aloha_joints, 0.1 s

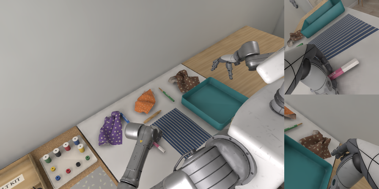R joints -8 90 -19 130 40 -46 59, 489 -464 974, 0 0 -100, 100 0 0, 104, tips 9 -10 133, 25 112 135, 7 113 135, -11 113 131. L joints 20 37 -45 118 57 -67 -27, 461 88 803, 0 -1 -100, -10 99 -1, 13, tips 16 -30 122, 18 -71 123, 7 -47 80, -11 -44 71. Torso joints 791. Base. Camera -16 487 1783, 58 -41 -70, -62 -79 -5
[0.344, 0.643, -0.792, 2.059, 0.992, -1.166, -0.471, 0.12, 0.016, -0.030, 0.122, 0.018, -0.071, 0.123, 0.007, -0.047, 0.080, -0.011, -0.044, 0.071, -0.132, 1.571, -0.326, 2.266, 0.692, -0.796, 1.028, 1.00, 0.009, -0.010, 0.133, 0.025, 0.112, 0.135, 0.007, 0.113, 0.135, -0.011, 0.113, 0.131, 0.791, 0.000, 0.000, 0.000]

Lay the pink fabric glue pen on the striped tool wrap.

[0.343, 0.643, -0.794, 2.057, 0.990, -1.166, -0.472, 0.07, 0.017, -0.034, 0.122, 0.019, -0.068, 0.123, 0.007, -0.047, 0.080, -0.011, -0.044, 0.071, -0.131, 1.571, -0.326, 2.266, 0.693, -0.796, 1.028, 1.00, 0.009, -0.010, 0.133, 0.025, 0.112, 0.135, 0.007, 0.113, 0.135, -0.011, 0.113, 0.131, 0.791, 0.000, 0.000, 0.000]
